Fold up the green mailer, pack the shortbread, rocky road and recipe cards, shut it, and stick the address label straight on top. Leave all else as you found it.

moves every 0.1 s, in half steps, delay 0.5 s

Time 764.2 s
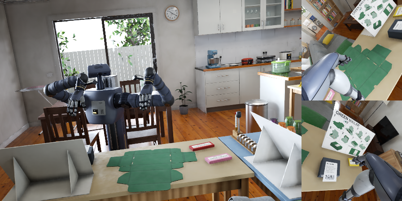C512 R377587629500600500468500405096t515488623i521606624m504606625r487607622l472604602e314558686 L480588629500600500532500595096t515512623i521394624m504394625r487393622l472396602e520597696

hold
R500496500 L500496500
R500488500e500488500 L500488500e500488500
R500478500e500478500 L499478502e502478501
R499468502e498468499 L499468502e502468501
R499460502e500460500 L499460502e500460500
R499452502e502454501 L500450500e500454497
R500450500e502454501 L500450500e499454494
R500452500e502454501 L500452500e500456497
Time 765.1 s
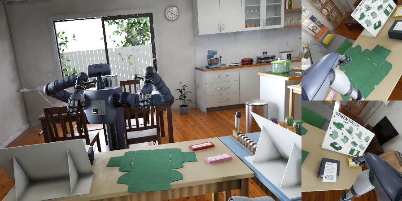C512 R377585629500600500468500405096t515488623i521606624m504606625r487607622l472604602e314556686 L480586629500600500532500595096t515512623i521394624m504394625r487393622l472396602e520596696

R500456500e500458500 L500456500e500458500
R499458502e500460500 L500458500e500458500
R499462502e500462500 L499460502e500460500
R500464500e500462500 L499464502e500464500
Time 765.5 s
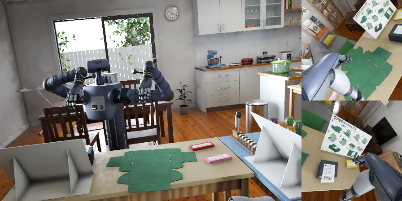C512 R377574629500600500468500405096t515488623i521606624m504606625r487607622l472604602e314545686 L480575629500600500532500595096t515512623i521394624m504394625r487393622l472396602e520585695

R500462500e500460500 L500462500e500462500
R500458500e500460500 L500458500e500458500
R500460500e500460500 L500460500e500460500
R499462502e500460500 L499460502e500460500
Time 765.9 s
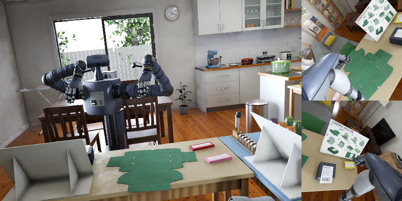C512 R377565629500600500468500405096t515488623i521606624m504606625r487607622l472604602e314536687 L480565629500600500532500595096t515512623i521394624m504394625r487393622l472396602e520576695

R499460502e500460500 L500460500e500460500
R500460500e500462500 L500462500e500460500
R500462500e500462500 L500462500e500462500
R500462500e500462500 L499462502e500462500
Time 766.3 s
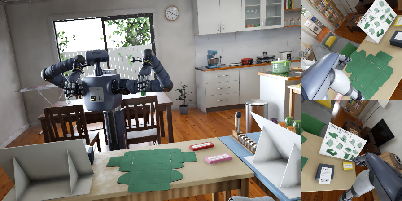C512 R377556629500600500468500405096t515488623i521606624m504606625r487607622l472604602e314527687 L480557629500600500532500595096t515512623i521394624m504394625r487393622l472396602e520567695

R500462500e498462499 L499462502e500462500
R499460502e498460499 L500460500e500460500
R499462502e498460499 L500460500e500458503
R500470500e497464497 L500468500e502462507
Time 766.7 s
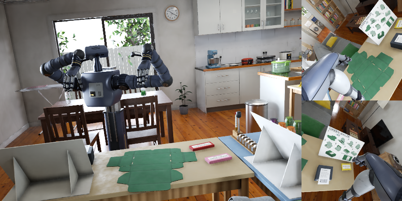C512 R377547629500600500468500405096t515488623i521606624m504606625r487607622l472604602e314519687 L480548629500600500532500595096t515512623i521394624m504394625r487393622l472396602e520558695

R500480500e498474499 L499480502e501476506
Le502488501
L500498500
hold
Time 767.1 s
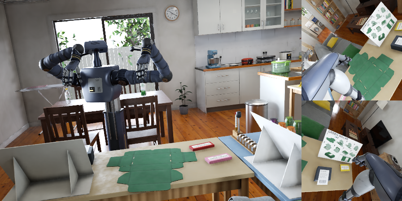C512 R377540629500600500468500405096t515488623i521606624m504606625r487607622l472604602e314512686 L480540629500600500532500595096t515512623i521394624m504394625r487393622l472396602e520552695

hold
hold
hold
B500500503
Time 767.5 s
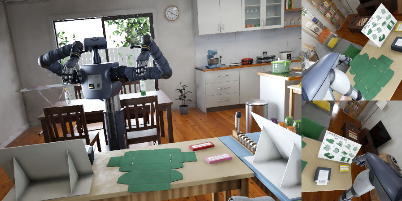C512 R377537629500600500468500405096t515488623i521606624m504606625r487607622l472604602e313506686 L480537629500600500532500595096t515512623i521394624m504394625r487393622l472396602e520546696

B500500509
B500500518
B500500526
B500500534
L503500503 B500500540
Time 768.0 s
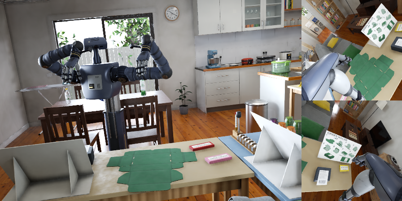C512 R377536629500600500468500405096t515488623i521606624m504606625r487607622l472604602e314506686 L480537629500600500532500595096t515512623i521394624m504394625r487393622l472396602e520546696

R502498501 B500500547
R502498501 B500500553
L502498501 B500500559
R502500501 B500500564
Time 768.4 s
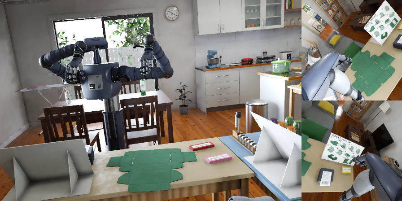C512 R385536628500600500474500404096t515488623i521606624m504606625r487607622l472604602e317506682 L488537635500600500526500596096t515512623i521394624m504394625r487393622l472396602e523546702

B500500569
B500500573
B500500576
B500500578
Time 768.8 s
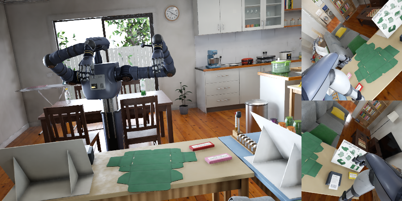C512 R407536628500600500491500400096t515488623i521606624m504606625r487607622l472604602e332506669 L508537653500600500509500600096t515512623i521394624m504394625r487393622l472396602e531546728

B500500580
R502498501 B500500582
B500500582
B500500581
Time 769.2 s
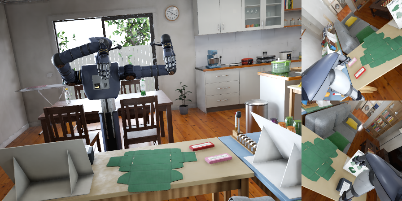C512 R435536635500600500513500401096t515488623i521606624m504606625r487607622l472604602e353506658 L527537681500600500487500599096t515512623i521394624m504394625r487393622l472396602e533546759

L497500503 B500500580
B500500578
L497498500 B500500575
B500500572
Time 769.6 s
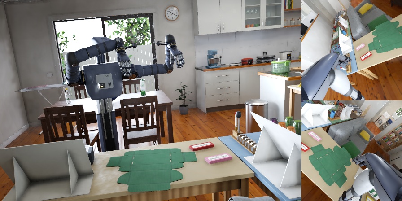C512 R464536649500600500537500407096t515488623i521606624m504606625r487607622l472604602e378506651 L542537716500600500463500593096t515512623i521394624m504394625r487393622l472396602e528546793

R497500497 B500500568
B500500562
B500500556
L500498497 B500500551
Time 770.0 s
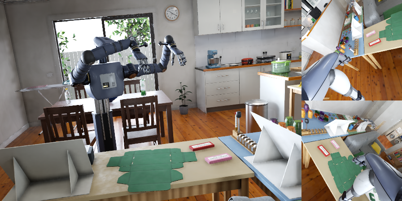C512 R487536669500600500558500419096t515488623i521606624m504606625r487607622l472604602e404506650 L546537753500600500442500581096t515512623i521394624m504394625r487393622l472396602e515546824

B500500545
L500500497 B500500538
R498500499 B500500530
B500500522
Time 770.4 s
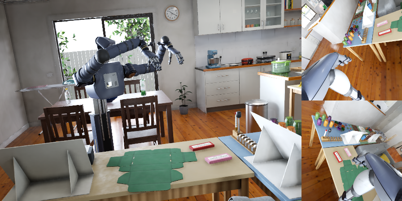C512 R502536688500600500573500432096t515488623i521606624m504606625r487607622l472604602e424506654 L544537783500600500427500568096t515512623i521394624m504394625r487393622l472396602e499546846

R498500496 B500500515
L499498494
B503500501
L500500497 B510500500
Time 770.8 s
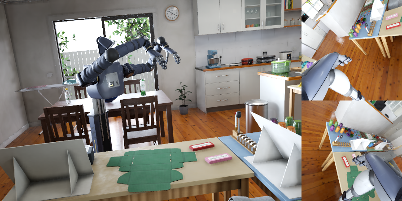C512 R509536702500600500581500441096t515488623i521606624m504606625r487607622l472604602e436506658 L539537801500600500419500559096t515512623i521394624m504394625r487393622l472396602e487546858

R501500496 B519500500
B528500500
B536500500
B543500500
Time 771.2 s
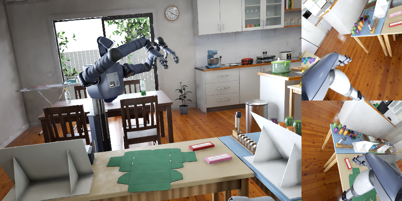C512 R511536705500600500582500443096t515488623i521606624m504606625r487607622l472604602e438506659 L538537804500600500418500557096t515512623i521394624m504394625r487393622l472396602e484546861

B550500500
B556500500
B561500500
R504502498 B565500500
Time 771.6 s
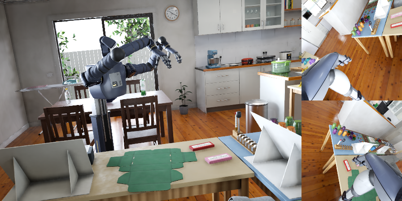C512 R518536700500600500582500443096t515488623i521606624m504606625r487607622l472604602e444506655 L546537799500600500418500557096t515512623i521394624m504394625r487393622l472396602e491546857

B567500500
B568500500
B569500500
B568500501
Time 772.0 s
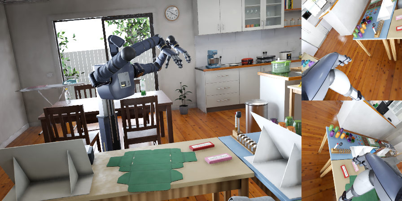C512 R537536687500600500582500443096t515488623i521606624m504606625r487607622l472604602e462506642 L565537786500600500418500557096t515512623i521394624m504394625r487393622l472396602e509546844

B565500501
B561500500
B557500500
B551500500
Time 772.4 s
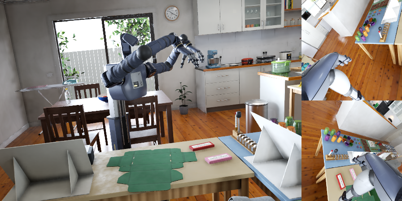C512 R565536667500600500582500443096t515488623i521606624m504606625r487607622l472604602e493506622 L593537767500600500418500557096t515512623i521394624m504394625r487393622l472396602e539546823

B545500500
B537500500
B529500500
B521500500
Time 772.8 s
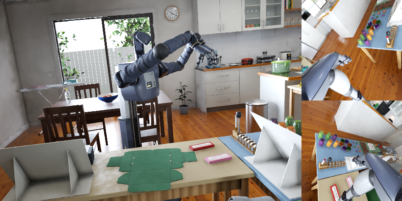C512 R586536653500600500582500443096t515488623i521606624m504606625r487607622l472604602e511506610 L613537753500600500418500557096t515512623i521394624m504394625r487393622l472396602e557546811

B512500500
B504500499
B500500493
B499500484
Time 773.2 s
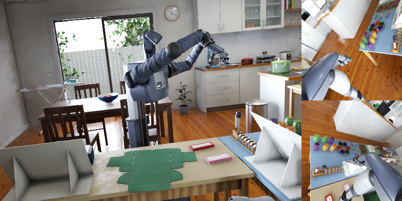C512 R602537643500600500582500443096t515488623i521606624m504606625r487607622l472604602e527506598 L629537742500600500418500557096t515512623i521394624m504394625r487393622l472396602e573546800

B499500474
R501502493 L502500494 B500500464
B500500455
L499498494 B500500448
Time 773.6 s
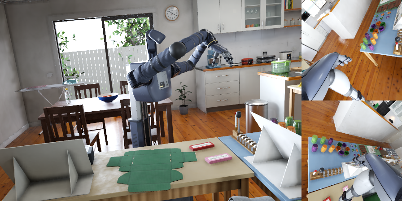C512 R605536640500600500582500443096t515488623i521606624m504606625r487607622l472604602e532506594 L632537739500600500418500557096t515512623i521394624m504394625r487393622l472396602e579546796

L497498497 B500500442
B500500436
L498500499 B500500430
L500500497 B500500426
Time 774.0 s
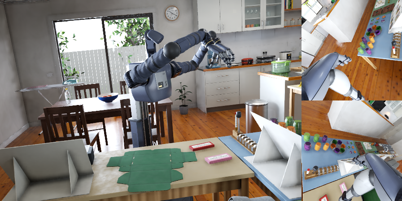C512 R598536628500600500576500435096t515488623i521606624m504606625r487607622l472604602e521506590 L637537724500600500424500565096t515512623i521394624m504394625r487393622l472396602e589546786

R498500496 B500500423
B500500421
B500500420
B500500421
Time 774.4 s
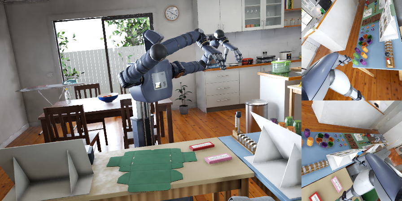C512 R584536608500600500562500421096t515488623i521606624m504606625r487607622l472604602e501506586 L640537694500600500439500579096t515512623i521394624m504394625r487393622l472396602e606546764

B500500422
B500500425
B500500429
B500500434
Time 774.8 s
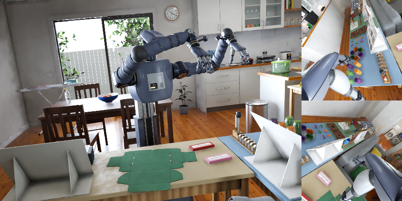C512 R561536586500600500541500409096t515488623i521606624m504606625r487607622l472604602e475506585 L637537657500600500459500591096t515512623i521394624m504394625r487393622l472396602e620546733

B500500440
R500498503 B500500447
B500500454
B500500463
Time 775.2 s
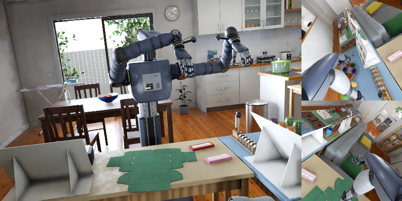C512 R538536573500600500521500402096t515488623i521606624m504606625r487607622l472604602e457506589 L626537627500600500479500598096t515512623i521394624m504394625r487393622l472396602e626546709

R502500501 B500500472
L503500503 B500500481
R503500503 B500500490
L502500504
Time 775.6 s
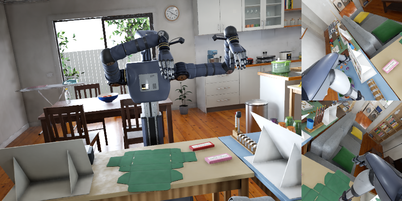C512 R514536566500600500502500400096t515488623i521606624m504606625r487607622l472604602e435506598 L611537601500600500498500600096t515512623i521394624m504394625r487393622l472396602e627546678

hold
hold
R500500500
hold
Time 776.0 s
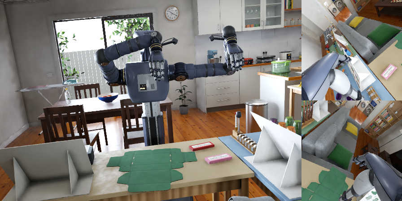C512 R507536565500600500496500400096t515488623i521606624m504606625r487607622l472604602e430506602 L606537594500600500504500600096t515512623i521394624m504394625r487393622l472396602e626546670

hold
hold
Rt501500500i500501500
Rt520512503i501507497m500504500r500501500
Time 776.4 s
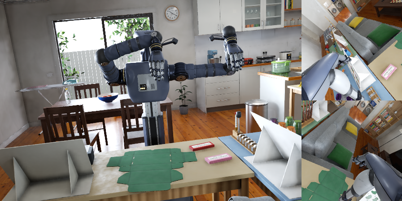C512 R507536565500600500496500400096t515488623i521606624m504606625r487607622l472604602e430506602 L606537594500600500504500600096t515512623i521394624m504394625r487393622l472396602e626546670

Rt550542495i502517492m500514497r499509497l499502499
Rt558571477i504531479m500534488r498516493l495508495
Rt533588458i505530478m500534485r496529483l491514489
Rt494577456m501528483l491514486
Rt478548471m501514488r497519484
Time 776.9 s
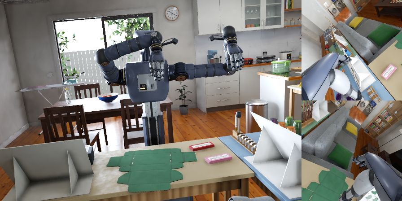C512 R507536565500600500496500400096t516488623i521606624m504606625r487607622l472604602e430506602 L606537594500600500504500600096t515512623i521394624m504394625r487393622l472396602e626546670

Rt483519489l496505493
Rt493505498i499491507m500498501r499504496l498504495
Rt501498502i498468514m500479511r501489508l499500500
Rt502497503i497450508m500454511r503465515l503481510
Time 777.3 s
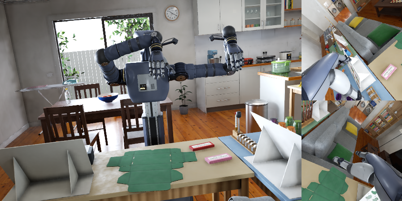C512 R507536565500600500496500400045t576583587i526639603m504646610r484635607l464617593e430506602 L606537594500600500504500600096t515512623i521394624m504394625r487393622l472396602e626546670

Rt504495503i498455497m500443501r504448509l506461509
Rr503453498l506457501
Rt504497501r501473494l504470492
Rt503498501i500496497m500493496r500490497
